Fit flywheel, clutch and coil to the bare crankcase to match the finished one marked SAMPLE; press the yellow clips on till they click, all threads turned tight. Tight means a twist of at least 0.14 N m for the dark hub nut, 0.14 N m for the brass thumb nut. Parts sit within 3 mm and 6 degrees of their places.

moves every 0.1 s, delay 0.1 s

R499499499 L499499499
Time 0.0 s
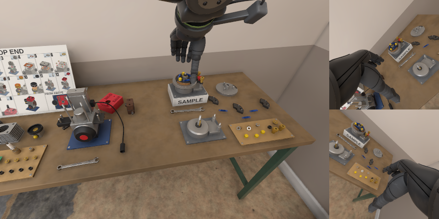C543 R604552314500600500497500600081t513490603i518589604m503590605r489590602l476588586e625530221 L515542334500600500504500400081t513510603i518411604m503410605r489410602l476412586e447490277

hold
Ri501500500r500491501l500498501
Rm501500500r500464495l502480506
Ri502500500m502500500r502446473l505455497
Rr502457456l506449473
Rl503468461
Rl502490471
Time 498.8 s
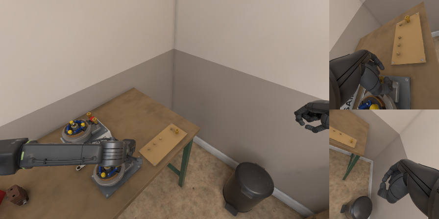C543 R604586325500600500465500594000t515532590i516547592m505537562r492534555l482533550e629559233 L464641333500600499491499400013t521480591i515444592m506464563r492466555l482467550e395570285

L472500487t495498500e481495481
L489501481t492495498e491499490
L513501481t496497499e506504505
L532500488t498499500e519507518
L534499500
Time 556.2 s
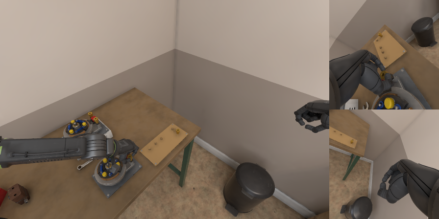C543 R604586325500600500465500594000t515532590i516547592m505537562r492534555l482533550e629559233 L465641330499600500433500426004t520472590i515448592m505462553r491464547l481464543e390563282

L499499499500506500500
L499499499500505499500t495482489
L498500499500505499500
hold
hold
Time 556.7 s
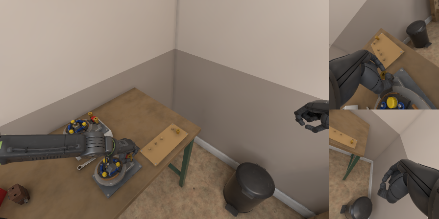C543 R604586325500600500465500594000t515532590i516547592m505537562r492534555l482533550e629559233 L465641330500600500427500432003t521471590i515449592m505462553r491464547l481464543e390561282

L499500499500501500500t496483488
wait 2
Lt498485490i504516489r500500501l501501500
Lt496493496i502508494m500501504r500501503l501502502
Lt493504500i500498499m500499506r500502507l501502505
L498499499t495509501i499493500m500501508r500501504l501502506
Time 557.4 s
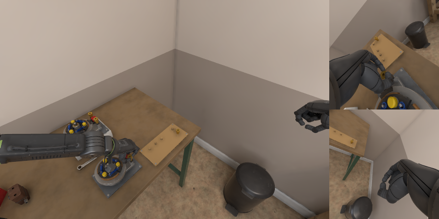C543 R604586325500600500465500594000t515532590i516547592m505537562r492534555l482533550e629559233 L465641330500600500426500432002t522470590i515449592m505463554r491464548l482465543e390561283

Lt494510501i499493500m500500506
Lt493508501r500500502l500500503
Lt496502500i500499500
Lt499499500l500500501
Lr500500501
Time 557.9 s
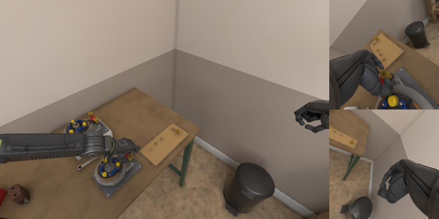C543 R604586325500600500465500594000t515532590i516547592m505537562r492534555l482533550e630559233 L465641330500600500426500432015t513480591i514442591m505463562r491465554l482467550e391561282

Lr500500501
hold
Lr500501501
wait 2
L500500499500493500500
L500500499500486500500
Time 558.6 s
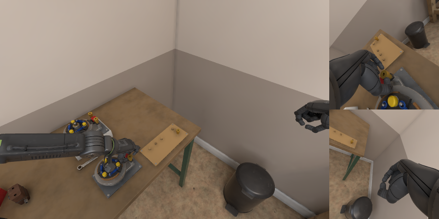C543 R604586325500600500465500594000t515532590i516547592m505537562r492534555l482533550e630559233 L465641330500600500426500432014t514479591i514442591m505463562r491466555l482467550e390561283

L499500499500481500500
L499500499500478500500
L499499499501478500500e501513498
L499499499501477500500
L499499499501478500500
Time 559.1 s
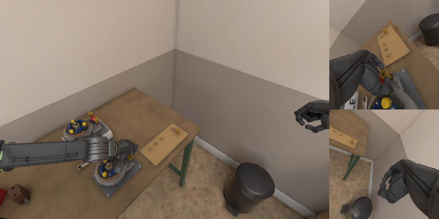C543 R604585325500600500465500594000t515532590i516547592m505537562r492534555l482533550e630559233 L465640331500600500451500413014t514479591i514442591m505463562r491466555l482467550e390567281

L499500499500478500500
L499499499500478500500
L499500499500478500500
L500499499501478500500
L499500499501478501500
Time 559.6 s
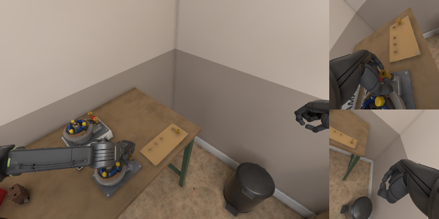C543 R604585325500600500465500594000t515532590i516547592m505537562r492534555l482533550e630559233 L465640330500600500478500402014t514479591i514442591m505463562r491466555l482467550e392571281

L499500499500478501500e512508509
L499500499500479500500
L499499499500485500500
hold
hold
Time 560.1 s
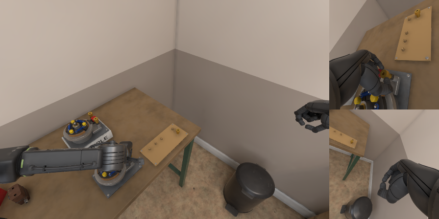C543 R604586325500600500465500594000t515532590i516547592m505537562r492534555l482533550e629559233 L465641330500600500507500400014t514479591i514442591m505463562r491466555l482467550e396575284

hold
hold
Lt500495500i500505500
hold
Li500505500
Li500500499
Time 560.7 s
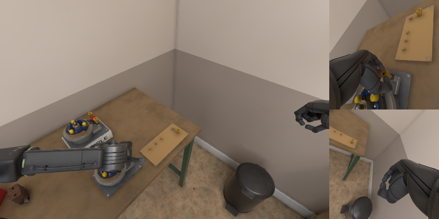C543 R604586325500600500465500594000t515532590i516547592m505537562r492534555l482533550e629559233 L465640330500600500508500400008t514475591i515446592m505463562r491466555l482467550e397576284

Lt500499498i501504498
Lt501491495i502511494m500500498r500500498l500500498
Lt502484491i504518490m500500497l501500498
Lt502482491i504518489r500500497
Lt502481490i504519489m500500497l501499498
Lr500500498l501500498
Lm500500497r500500498l500500498
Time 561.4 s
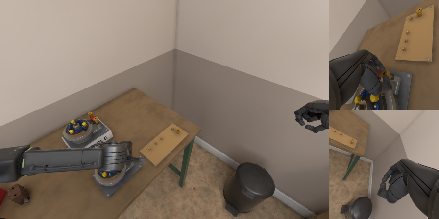C543 R604585325500600500465500594000t515532590i516547592m505537562r492534555l482533550e630559233 L465640330500600500508500400007t514474590i515447592m505463558r492466552l483467547e397576284

Li504519488r500500498l500500498
hold
Lm500500498r500500498l500500498
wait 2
L500500499500505500500m500499498r500499499l500499499
L500500499500509500500
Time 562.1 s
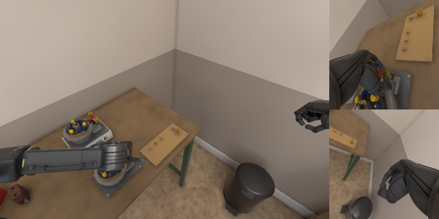C543 R604585325500600500465500594000t515532590i516547592m505537562r492534555l482533550e630559233 L465640330500600500507500400007t515474590i515447592m505463554r492466549l482467544e396575284

L500500499500513500500
L500500499501514500500
L500501499501515500500r500499499l500499499
L501501499500514500500
L501501499500512500500
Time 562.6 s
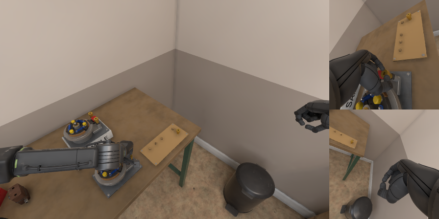C543 R604585325500600500465500594000t515532590i516547592m505537562r492534555l482533550e630559233 L465640331499600500488500401007t517474590i515447592m505462553r492465548l482465543e394573282

L501501499500509500500
L501501499500506500500i504520487r500499499
L501501499500505500500
L501501499500505500500
L500501499500506500500
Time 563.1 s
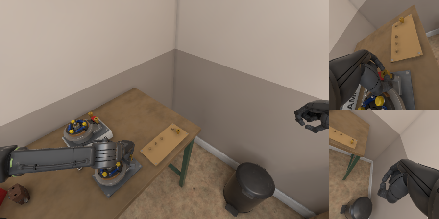C543 R604585325500600500465500594000t515532590i516547592m505537562r492534555l482533550e630559233 L465640331499600500479500402007t517474590i515447592m505462553r492464547l481465543e393572282

L500501499500508500500
L501501499500511499500e497493499
L501501499500513499500
L501501499501515500500
L500501498500515500500
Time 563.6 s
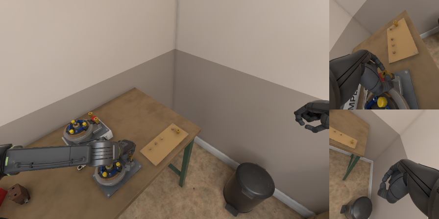C543 R604586325500600500465500594000t515532590i516547592m505537562r492534555l482533550e630559233 L465641331500600500466500406007t518474590i515447592m505462553r492464547l481465543e392570281

L500500499500515500500
L499500499500514500500
L499500499500514500500
L499500499501514500500
L499500499500514500500t497482489i504519486
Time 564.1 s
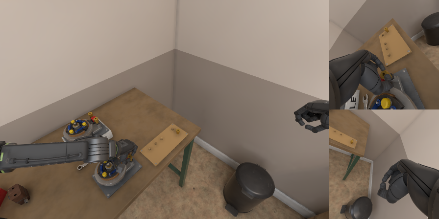C543 R604586325500600500465500594000t515532590i516547592m505537562r492534555l482533550e630559233 L465641330499600500447500415006t519474590i515448592m505462553r492464547l481465543e390567281

L499500499500514500500
L499500500500514499500
L499500500500514499500e502485506
L499500500501514500500t495483490
L499500500501510500500
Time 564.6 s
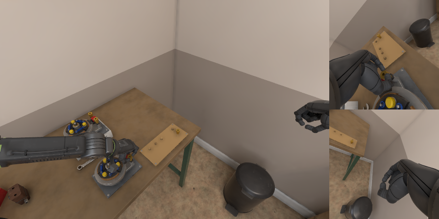C543 R604586325500600500465500594000t515532590i516547592m505537562r492534555l482533550e630559233 L465641331500600500431500428005t520473590i515448592m505462553r492464547l481465543e390563282

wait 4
Lt497491496i502511494
Lt499500500i500501500
Lt500501500i500499500
Lt500502500i500498500
Lt500503500i500497500
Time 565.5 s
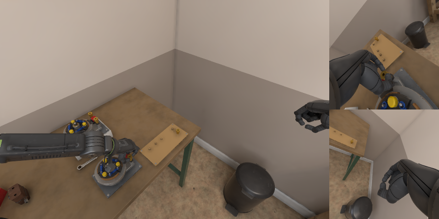C543 R604586325500600500465500594000t515532590i516547592m505537562r492534555l482533550e629559233 L465640331500600501426500433006t521474590i515448592m505462553r492464547l481465543e390561283

Lt499504501i499497500
Lt496505501i499495500m500501503r500501503l500501503
Lt495503500m500502506
Li500498500m500502506r500502506l501501505
Lt497500500m500500505r500500504
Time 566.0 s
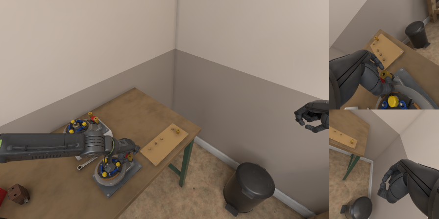C543 R604585325500600500465500594000t515532590i516547592m505537562r492534555l482533550e630559233 L465641331500600501426500433013t516479590i514442592m505464558r492465550l482466546e391561283

Lm500499504r500500502l500500502
Lr500500502l500500501
Lm500500502l500500501
hold
Lr500500502l500500501
hold
Ll500501501
hold
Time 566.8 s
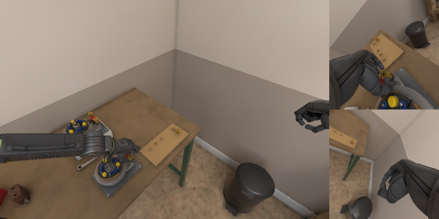C543 R604585325500600500465500594000t515532590i516547592m505537562r492534555l482533550e630559233 L465641331500600501426500432014t515479591i514442592m505463562r492466556l482467550e391561283

L499500499500499500500
L499500498500493500500
L499500498500486500500
L499500498500481500500
L499500499500478500500
L499500499500478500500
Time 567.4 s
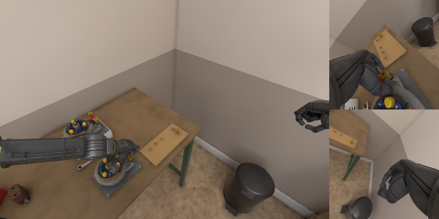C543 R604585325500600500465500594000t515532590i516547592m505537562r492534555l482533550e630559233 L465641330500600500440500420014t515479591i514442592m505463562r492466556l482467550e390566281

L499500499500478500500
L499500500501478500500
L499500499501477500500
L499501499501477500500
L499501499500478500500e509510506
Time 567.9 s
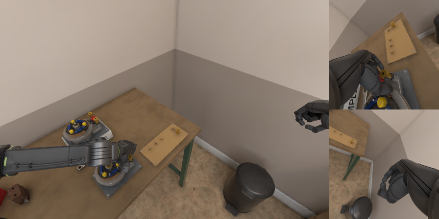C543 R604585325500600500465500594000t515532590i516547592m505537562r492534555l482533550e630559233 L465641330500600500466500406014t515479591i514442592m505463562r492466556l482467550e391570280

L500500499500478500500
L500500499500478500500
L499500499500478500500
L499500499500479500500
L499500499501485501500
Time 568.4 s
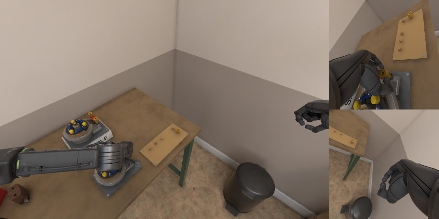C543 R604585325500600500465500594000t515532590i516547592m505537562r492534555l482533550e629559233 L465641330500600500498500400014t515479591i514442592m505463562r492466556l482467550e395575283

hold
hold
hold
hold
Lt500495500i500505500
hold
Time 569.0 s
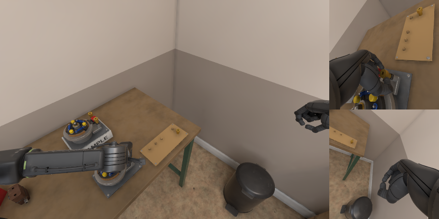C543 R604585325500600500465500594000t515532590i516547592m505537562r492534555l482533550e630559233 L465641330499600500508500400013t515479591i514442592m505463562r492466556l482467550e397577284

Li501505500
Li501506500
Lt500496497i501508496m500500499r500500499l501500499
Lt501488493i503514491m500500497r500500497l501500498
Lt502481489i504518486
Li503518488m500500497l501500498
Lt502480489i502520487m500500497r500500498l500500498
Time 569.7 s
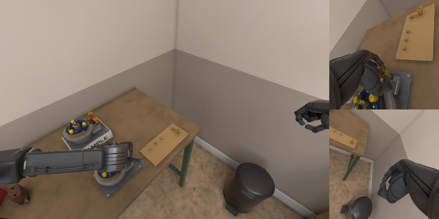C543 R604585325500600500465500594000t515532590i516547592m505537562r492534555l482533550e630559233 L465641330499600500508500400007t515475590i517448592m505463560r492466553l483467548e397577284

Lr499500498
Lm500500497r499500498l500500498
hold
Lt504480488m500500497r500500498l500499498
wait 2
L498500498500505499500m500499499r500499498l500499499
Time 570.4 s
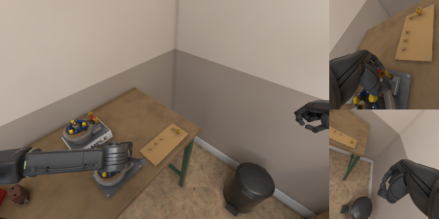C543 R604585325500600500465500594000t515532590i516547592m505537562r492534555l482533550e629559233 L465641330499600500508500400006t514474591i515448592m505463554r492466549l482466544e397577284

L498500498500509499500
L498500499500513500500e493492497
L499500499500514500500
L499500499500515500500
L499500499500515500500
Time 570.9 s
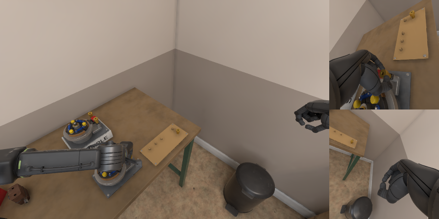C543 R604585325500600500465500594000t515532590i516547592m505537562r492534555l482533550e630559233 L465641331499600500494500400007t516474591i515447592m505462553r492465548l482465544e394574283

L500500499500515500500
L500500498500514500500
hold
hold
hold
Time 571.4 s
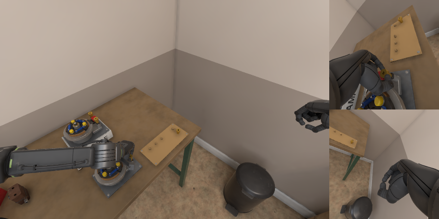C543 R604585325500600500465500594000t515532590i516547592m505537562r492534555l482533550e630559233 L465641331499600500476500403007t519474590i515447592m505462553r492465548l482465544e393572281

hold
L501500498500506500500
L501500498500510500500t498481489i505521486m500500499r500499499l500499499
L501500498500514499500
L501500498500515499500
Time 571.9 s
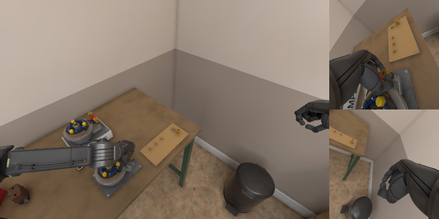C543 R604585325500600500465500594000t515532590i516547592m505537562r492534555l482533550e630559233 L465641330499600500467500406006t519474591i515447593m505462553r492464547l481465543e391571281

L501500499500515499500e497490500
L500500499500515500500
L500500499500515500500
L499500499501514500500t496483490i504519487r500499500
L499500499501510500500t495486492i504516489
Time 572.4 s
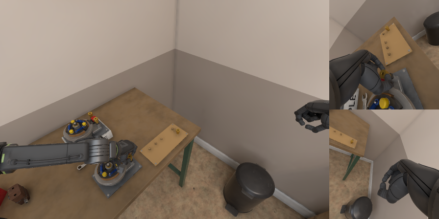C543 R604585325500600500465500594000t515532590i516547592m505537562r492534555l482533550e629559233 L465641331500600500449500414006t519474590i515448592m505462552r492464547l481464543e390568281

Lt494488494i503514491
Lt495486492i504516489
Lt495484491i504518487
Lt496483490i505519486
Lt496482489i505520485
L498500500500502500500
L498500499500507500500
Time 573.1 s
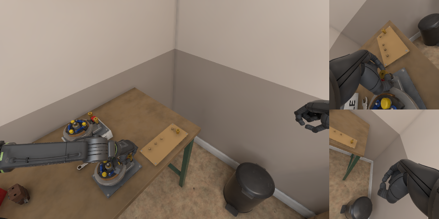C543 R604586325500600500465500594000t515532590i516547592m505537562r492534555l482533550e629559233 L465641330499600501444500417005t519473590i515448592m505462552r492464547l481464543e390567281

L498500499500511500500
L498500499500514500500
L498500500500515500500
L498500500500515499500
L498500499500515499500t494483489
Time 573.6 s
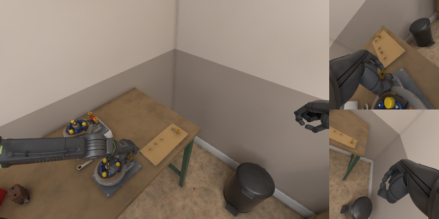C543 R604586325500600500465500594000t515532590i516547592m505537562r492534555l482533550e629559233 L465641330499600500431500428005t520473590i515448592m505462552r492464547l481464543e390564282

L498500499500515500500e507483510
L498500500500512500500
L498500500
Lt498483490i504519488
hold
